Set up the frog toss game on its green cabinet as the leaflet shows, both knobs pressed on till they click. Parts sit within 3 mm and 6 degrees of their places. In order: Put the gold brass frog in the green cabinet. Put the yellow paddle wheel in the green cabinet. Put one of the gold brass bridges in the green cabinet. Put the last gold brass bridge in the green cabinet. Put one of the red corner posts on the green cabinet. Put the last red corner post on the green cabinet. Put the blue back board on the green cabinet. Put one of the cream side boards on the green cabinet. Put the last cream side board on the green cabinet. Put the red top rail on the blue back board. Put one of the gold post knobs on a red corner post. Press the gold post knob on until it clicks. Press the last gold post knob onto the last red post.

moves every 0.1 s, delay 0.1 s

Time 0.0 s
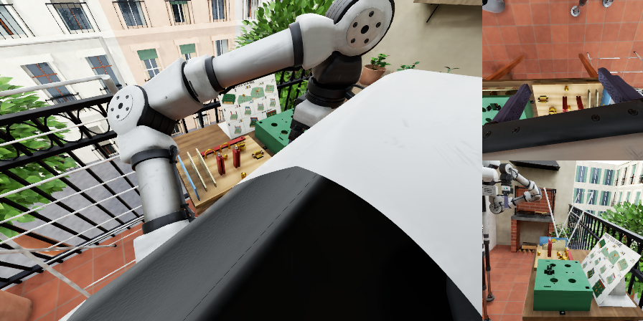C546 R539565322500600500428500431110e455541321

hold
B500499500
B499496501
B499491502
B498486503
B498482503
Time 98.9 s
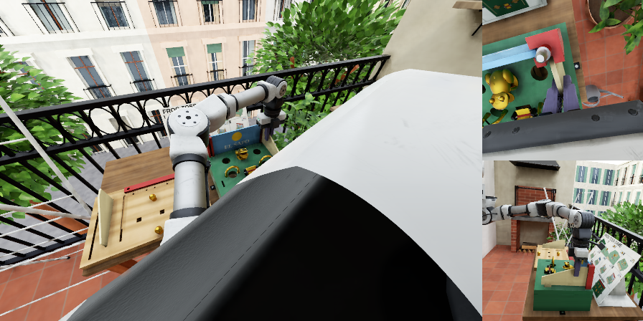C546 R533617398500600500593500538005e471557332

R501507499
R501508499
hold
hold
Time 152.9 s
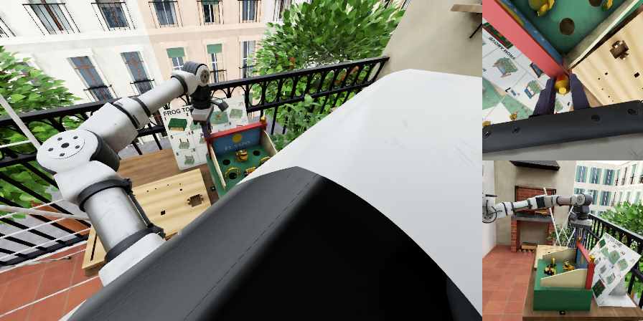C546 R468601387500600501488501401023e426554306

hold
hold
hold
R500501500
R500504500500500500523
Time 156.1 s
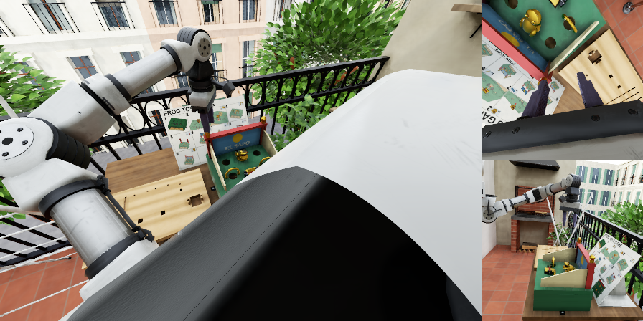C546 R474580370500600501488501401046e424543297

done
